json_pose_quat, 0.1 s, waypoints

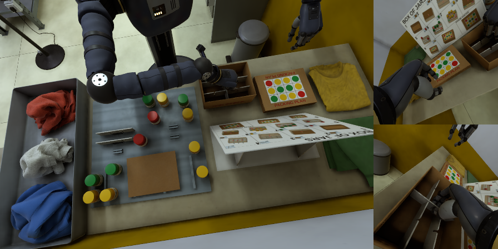R 459 100 45, 1 5 -100, 27 96 5, 0, tips 16 40 124, 22 56 125, 4 55 123, -10 40 66, -22 39 59. L 473 378 153, 0 0 -100, -94 33 0, 13, tips 15 -27 124, 15 -66 125, 7 -44 74, -10 -40 66, -22 -39 59. Base. Camera 729 -193 733, -27 8 -96, 47 88 -6
{"right": {"position": [0.459, 0.100, 0.045], "rotation": [0.002, 0.137, 0.990, 0.026], "gripper": 0.000, "thumb": [0.016, 0.040, 0.124], "index": [0.022, 0.056, 0.125], "middle": [0.004, 0.055, 0.123], "ring": [-0.010, 0.040, 0.066], "little": [-0.022, 0.039, 0.059]}, "left": {"position": [0.473, 0.378, 0.153], "rotation": [0.001, 0.580, -0.815, -0.001], "gripper": 0.013, "thumb": [0.015, -0.027, 0.124], "index": [0.015, -0.066, 0.125], "middle": [0.007, -0.044, 0.074], "ring": [-0.010, -0.040, 0.066], "little": [-0.022, -0.039, 0.059]}, "base": [0.000, 0.000, 0.000]}

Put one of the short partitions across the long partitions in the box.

{"right": {"position": [0.459, 0.099, 0.055], "rotation": [0.006, 0.137, 0.990, 0.022], "gripper": 0.005, "thumb": [0.016, 0.038, 0.123], "index": [0.022, 0.060, 0.125], "middle": [0.004, 0.059, 0.123]}, "left": {"position": [0.473, 0.377, 0.153], "rotation": [0.003, 0.580, -0.815, 0.001], "ring": [-0.010, -0.041, 0.065]}}
